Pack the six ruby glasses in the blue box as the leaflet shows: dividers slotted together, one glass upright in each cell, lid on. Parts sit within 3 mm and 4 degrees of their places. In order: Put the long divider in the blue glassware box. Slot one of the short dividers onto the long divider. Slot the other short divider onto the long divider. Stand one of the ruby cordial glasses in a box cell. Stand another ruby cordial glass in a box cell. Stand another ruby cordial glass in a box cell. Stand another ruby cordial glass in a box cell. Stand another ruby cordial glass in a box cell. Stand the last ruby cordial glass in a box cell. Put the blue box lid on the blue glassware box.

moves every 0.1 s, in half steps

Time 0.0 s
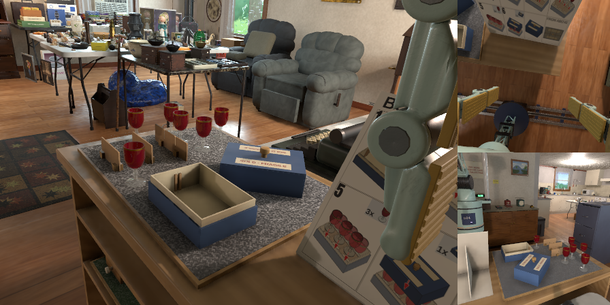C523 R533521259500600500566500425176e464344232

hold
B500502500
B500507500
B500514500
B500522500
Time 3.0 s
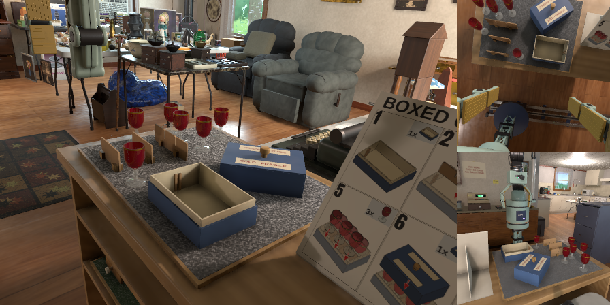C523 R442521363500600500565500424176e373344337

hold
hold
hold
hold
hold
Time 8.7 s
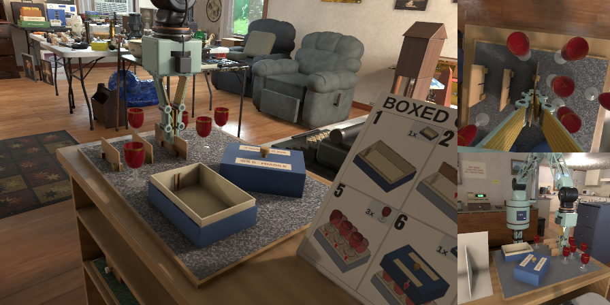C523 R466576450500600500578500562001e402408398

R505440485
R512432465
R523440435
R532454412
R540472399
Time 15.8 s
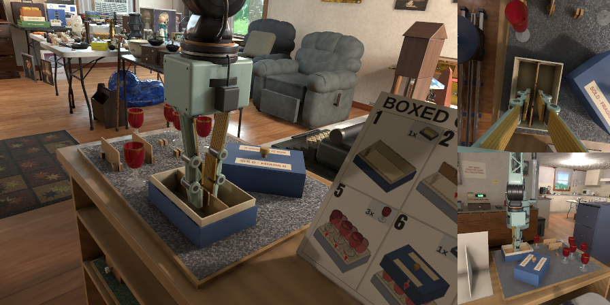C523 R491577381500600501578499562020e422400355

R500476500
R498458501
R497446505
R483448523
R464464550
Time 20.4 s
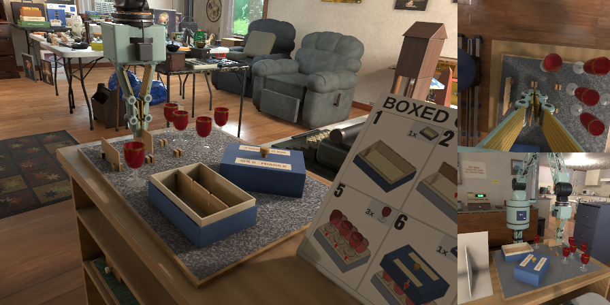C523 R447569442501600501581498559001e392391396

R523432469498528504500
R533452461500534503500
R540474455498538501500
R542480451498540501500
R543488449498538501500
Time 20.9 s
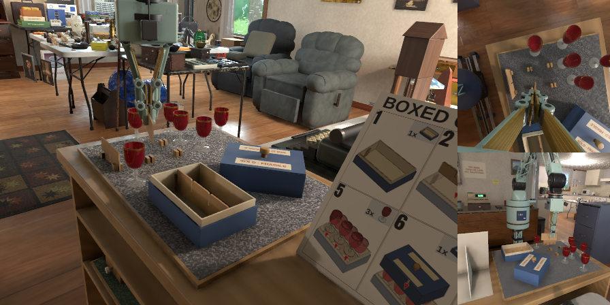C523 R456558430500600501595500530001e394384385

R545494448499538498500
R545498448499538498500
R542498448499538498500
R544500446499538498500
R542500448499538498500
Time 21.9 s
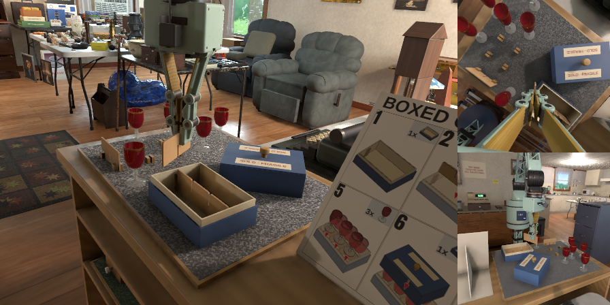C523 R479558403500600500592500461001e407387367

R542502448499536498500
R542502448499536498500
R543502449499538498500
R545502448500538500500
R545504448499536498500
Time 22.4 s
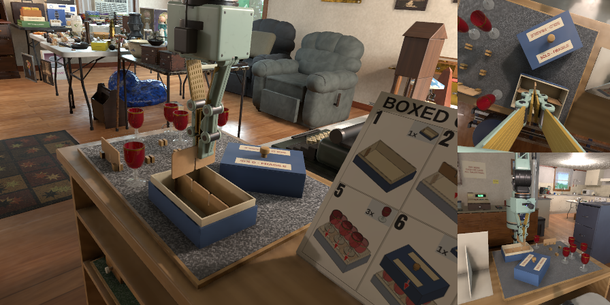C523 R491558389499600500573501432001e413390358

R545506445499532498500
R542508448499524498500
R531514463499512498500
R516518481499504498500
R506516495
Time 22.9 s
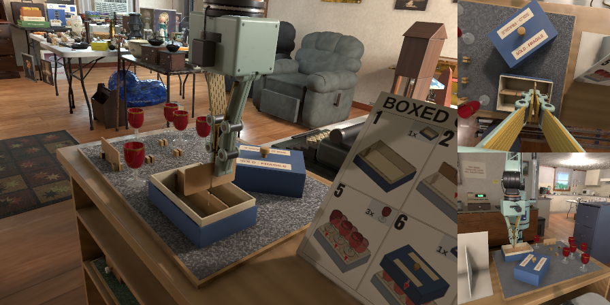C523 R499562379499600500562501422001e419394352

R502510499
hold
hold
hold
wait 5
R500500503
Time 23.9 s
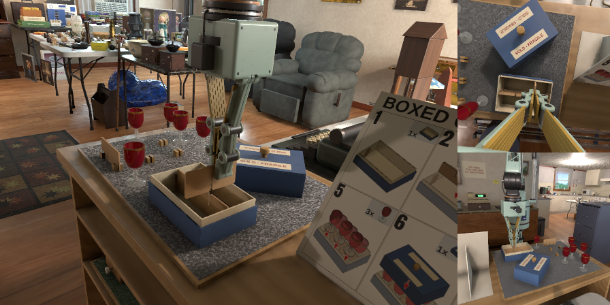C523 R499563379500600500562500422001e420395352

R500504503500500503500
R500508500
R500512500
R500512500
R500508500
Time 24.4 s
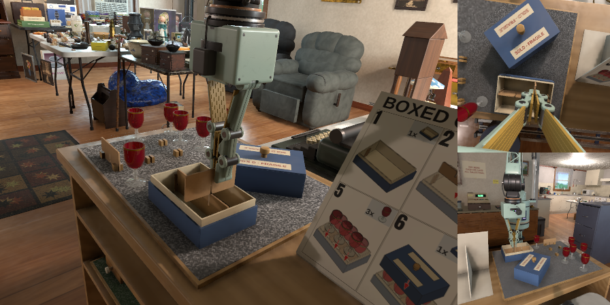C523 R499565380499600500562501422001e421397353

hold
hold
hold
hold
R500512500
R500526500
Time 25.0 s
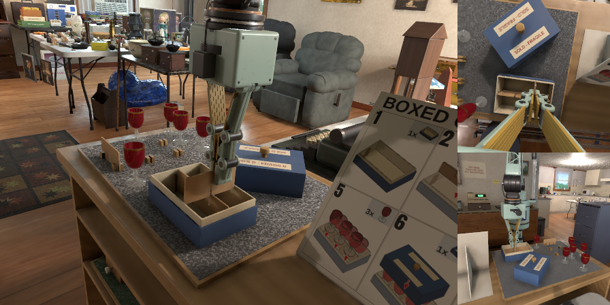C523 R499566380499600500562501422001e421398353

R500538500
R500538500
R500538500
R500534500
R500524500
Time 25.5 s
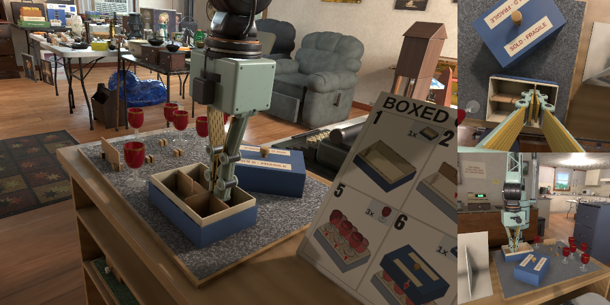C523 R499576380498600500562501422001e424404354

R500512500
hold
hold
R500504500500500500500
hold
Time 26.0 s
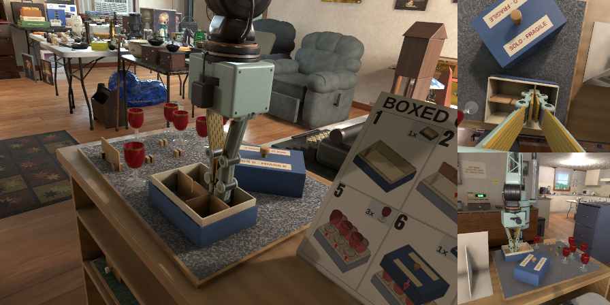C523 R499577380499600500562500422001e425405354

hold
R500502500498500501514
hold
hold
hold
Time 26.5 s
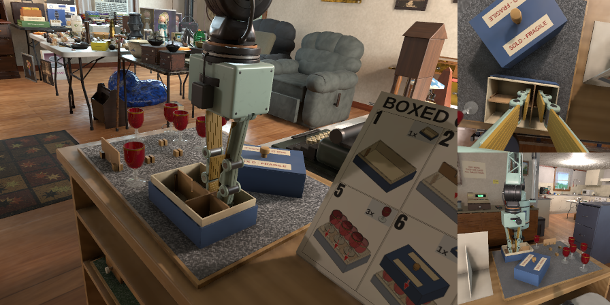C523 R499577380499600500562500422020e425405354

R500498500
R500482500
R498462501500502500500
R493432504500506500500
R487416509500512500500
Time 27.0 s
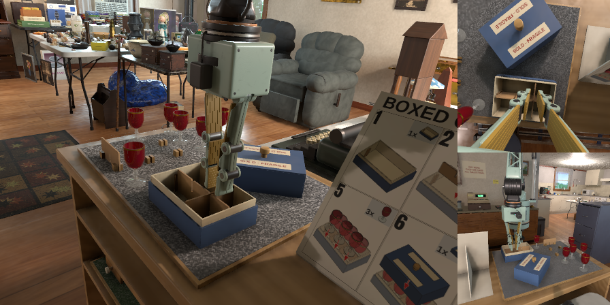C523 R498567380499600500560500420020e422399353

R473424518500522500500
R461446528498532501500
R451470535500538503500
R446480539500540503500
R445488537498540501500
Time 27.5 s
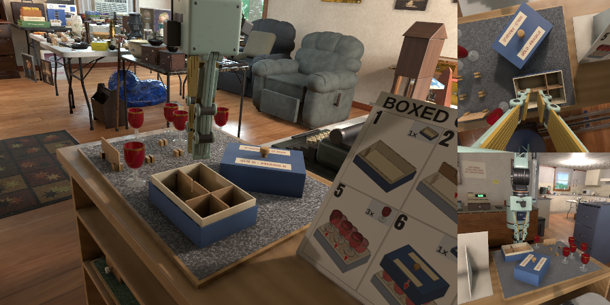C523 R486556388500600500533500405020e412387356

R445494537498538501500
R445498537500538503500
R445498537501538502500
R443502538501538502500
R445500537501538502500
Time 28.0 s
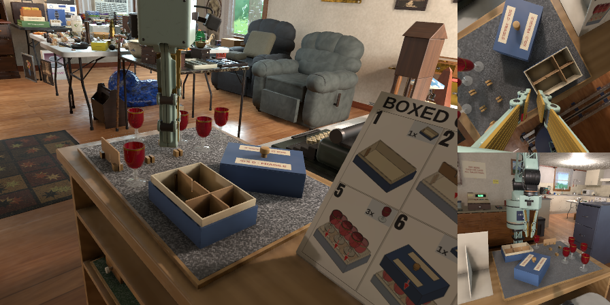C523 R472556398501600500497500400020e404381364

R448498537501538502500
R445500537500538503500
R445500540500538503500
R445502537500538503500
R445500537501538502500
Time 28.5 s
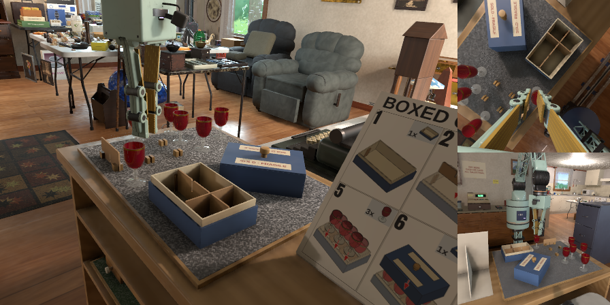C523 R457556408500600499462500407020e397377371

R445500537501538502500
R446502539501538502500
R446508536501538502500
R446516536501538502500
R448524535501538502500
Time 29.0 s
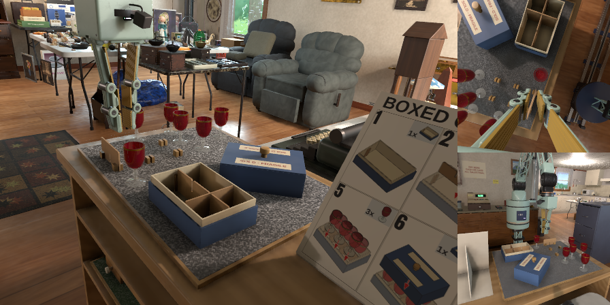C523 R443558418501600500432500426020e390375379

R455538531501532502500
R467548523501524502500
R479544513501512502500
R493530504501504502500
hold
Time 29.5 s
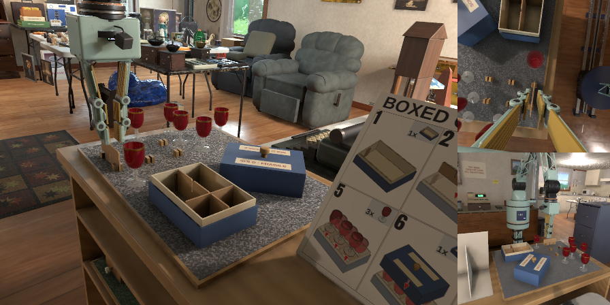C523 R437568422500600500422500438020e390381386

R501504502
hold
R500500500
hold
hold
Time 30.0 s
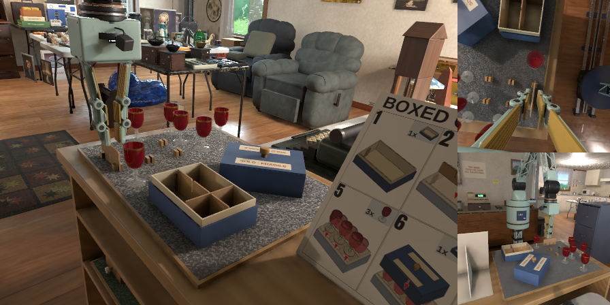C523 R437568422500600500422500437020e390381386

hold
R502500499
hold
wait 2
R500510500
R498522501
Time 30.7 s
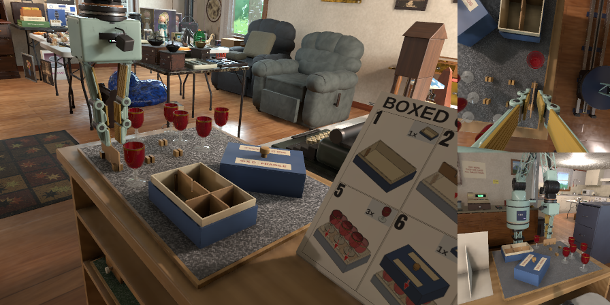C523 R437568422500600500422500437020e391381386

R498536501
R500544500
R500538500
R500524500
R499508498
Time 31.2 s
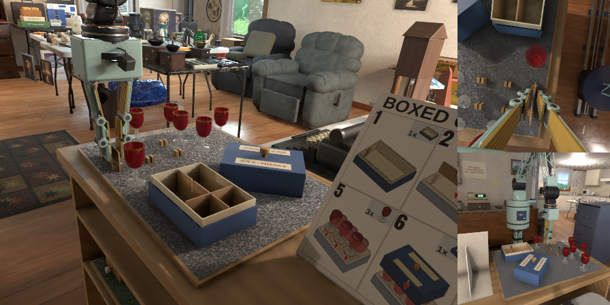C523 R437577422500600500422500437020e394388389

R500504500
hold
R500500500500500500480
hold
hold
hold
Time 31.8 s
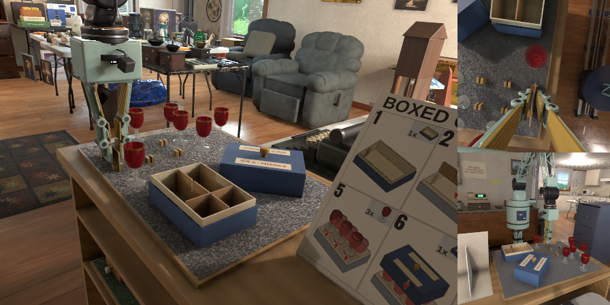C523 R437578422500600500422500437010e395388389

hold
hold
hold
hold
R500484500
R500464500
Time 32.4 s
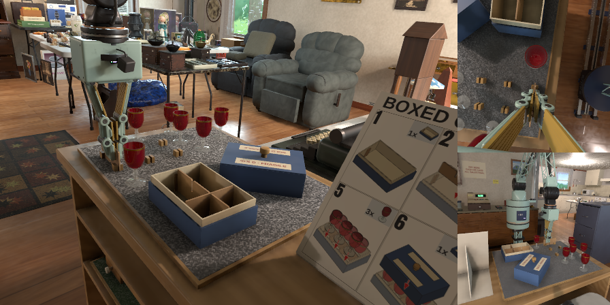C523 R437577422500600500422500437001e394387389

R502436499500492500500
R506424498500480500500
R510424494498472501500
R516436491498466501500
R524448488498462501500
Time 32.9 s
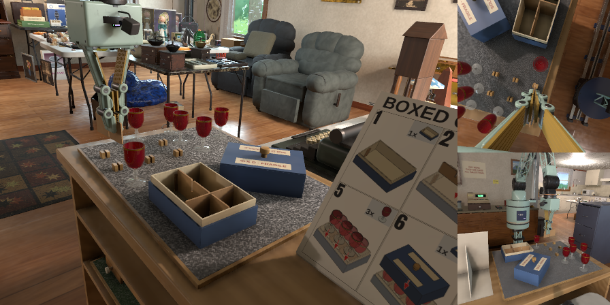C523 R439559421501600500435501424001e388375382

R530452482498462501500
R537460479498462501500
R543470476498462501500
R547480472500464500500
R552490471500464500500
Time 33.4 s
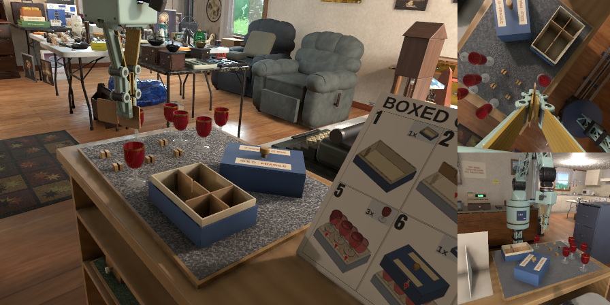C523 R449549415499600500466500406001e389372374

R553496470499462498500
R553502470499462498500
R552502468500462497500
R552500468500462497500
R553502470500464497500
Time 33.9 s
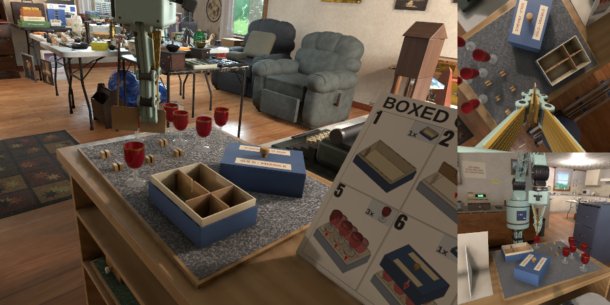C523 R463549407499600501500501400001e396375368

R553506470499464498500
R553506470499462498500
R553506470500462497500
R550508470500462497500
R550512470500462497500
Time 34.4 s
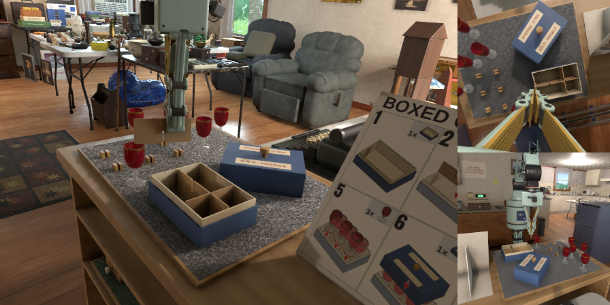C523 R476550399499600500535501406001e404380363

R550516470500464497500
R550520472500464497500
R547532472499468498500
R541540477499476498500
R527540485500488497500
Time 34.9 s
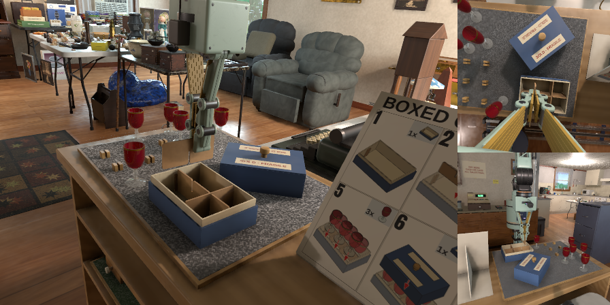C523 R489557392498600500561501421001e413390359

R510532494
R500520500
R498512501
hold
R500502500500498500500
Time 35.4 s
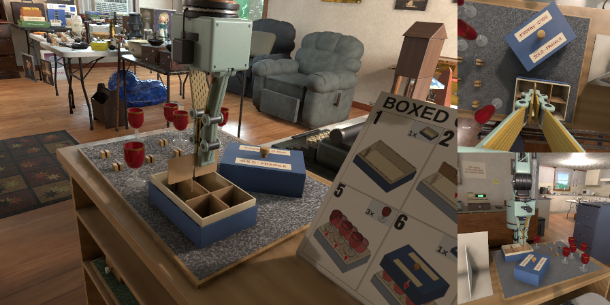C523 R490563391500600500562500422001e415393359

hold
R500500500500500500500
hold
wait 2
R497500500
hold
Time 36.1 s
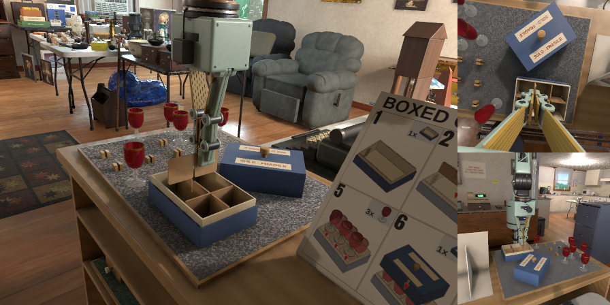C523 R490563391500600500563500422001e415392359

R498504501
R498508501
R498512501
R500512500
hold
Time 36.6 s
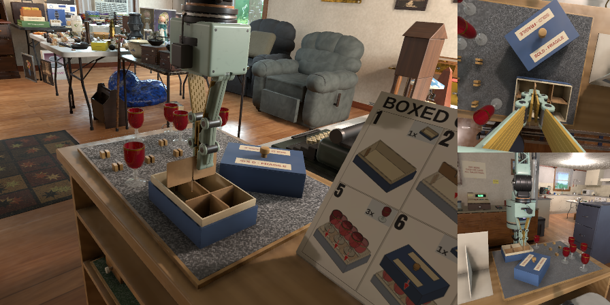C523 R490565391500600500563500422001e416394360

hold
hold
hold
hold
R500512500
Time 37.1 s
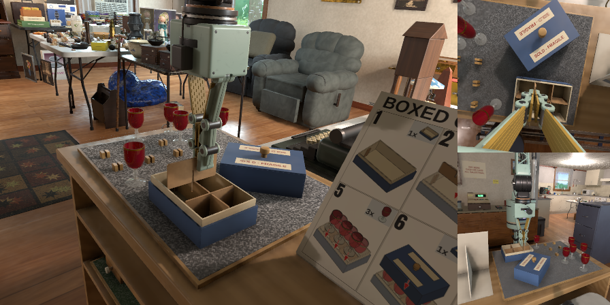C523 R490565391500600500563500422001e416394360

R500526500
R500538500
R500540500
R500538500
R500532500
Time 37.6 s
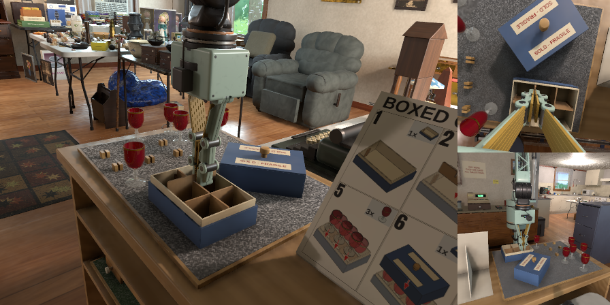C523 R490575391500600500563500422001e419400361

R498522501
R500514500
hold
hold
R500502500500500500514
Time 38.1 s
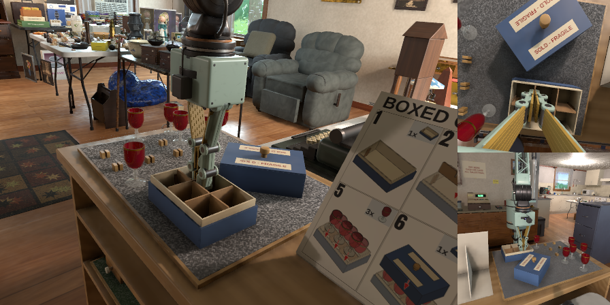C523 R490577391500600500563500422001e420402362

hold
hold
hold
R500496500
R500484500
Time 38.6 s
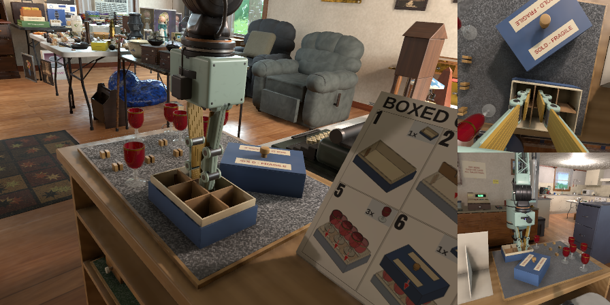C523 R490577391500600500563500422020e420402362

R500468500500500500536
R496444501
R488428505
R465426515
R437440522
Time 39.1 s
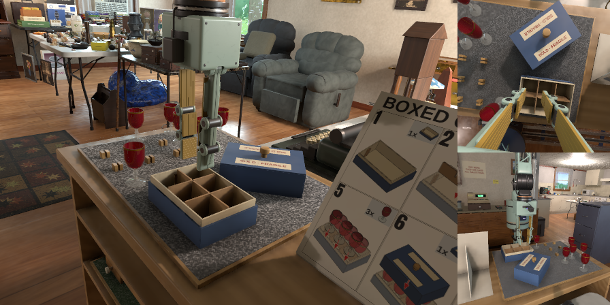C523 R485561393501600501563500422053e413390360

R416462531
R407476536
R405490537
R408496535
R420498530
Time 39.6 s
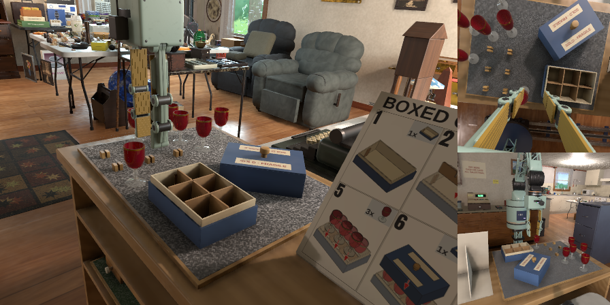C523 R461556402502600500563499422056e400378367

R437500522
R461506516
R480508507
R494508502
hold
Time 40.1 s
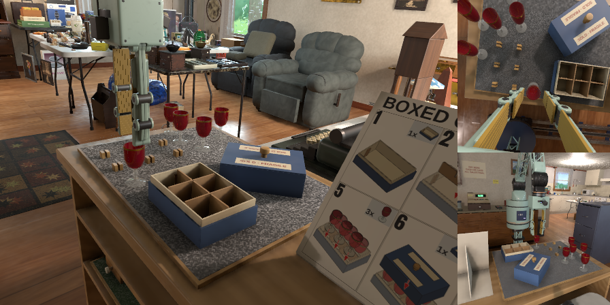C523 R454557405501600500563500422056e396376371

hold
hold
R499508498
R500518500
R500532500
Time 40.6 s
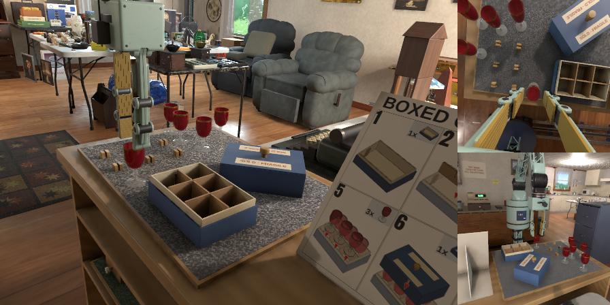C523 R454560405500600500563500422056e397377371

R500538500
R500532500
R500520500
R500508500
hold
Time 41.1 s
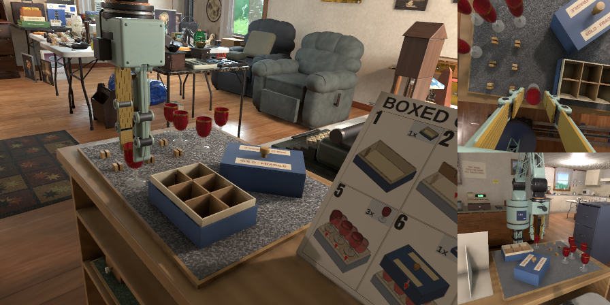C523 R454566405500600500563500422056e400381373

hold
R500500500500500500483
R500500500
hold
hold
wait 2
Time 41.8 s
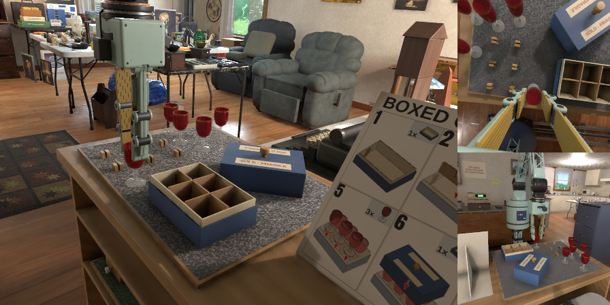C523 R454566405500600500563500422041e400382373

R500482500
R502462499
R513432491
R530416482
R553416470
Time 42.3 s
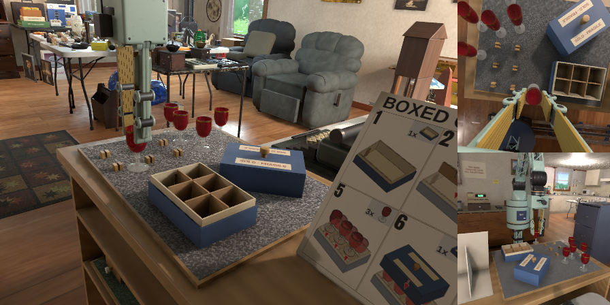C523 R456554403500600500563500422041e396374368

R571430460
R586452452
R593468446
R599480443
R599490443
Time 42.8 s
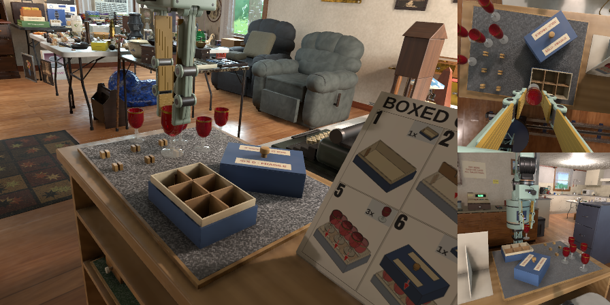C523 R478541390499600501563501422041e402374356

R599496443
R595502444
R583502452
R567502461
R549500474
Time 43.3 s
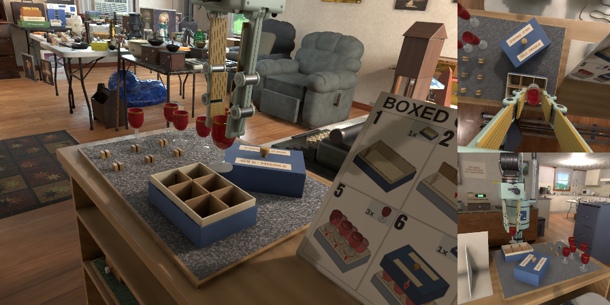C523 R500540377498600501563502422041e413384347

R529502485
R512500492
hold
hold
hold
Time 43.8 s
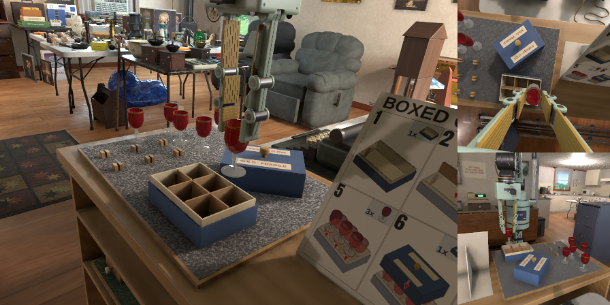C523 R504540375499600500563501422041e415385346

R501510502499500498500
R501526502
R501546502
R502560499
R500570500
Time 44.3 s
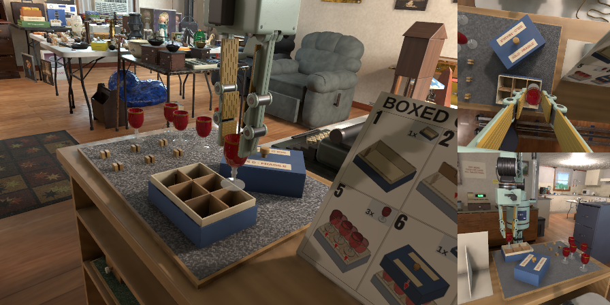C523 R504549375500600500563500422041e418390348

R501572502
R500560500
R500548500
R499532498
R500520500
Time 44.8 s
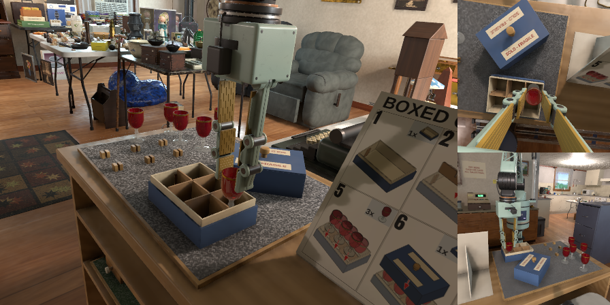C523 R504564375500600500563500422041e423398349

R500510500
R500506500
R500504500
hold
hold
R500502500500500500514
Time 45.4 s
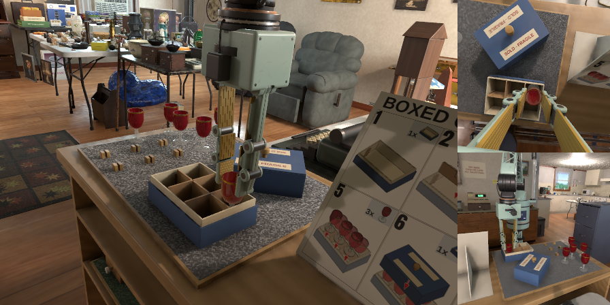C523 R505565375500600500563500422041e423399349

hold
hold
hold
hold
hold
R500490500
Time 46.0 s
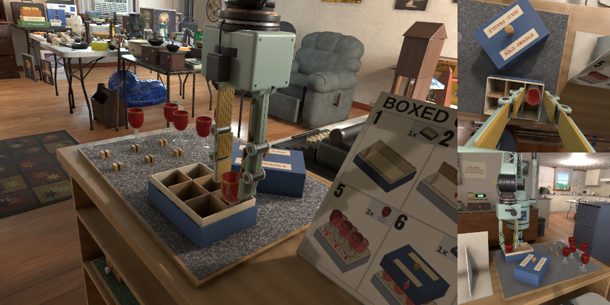C523 R505565375500600500563500422056e423399349

R500474500
R497458505
R495450515
R491456542
R483472575
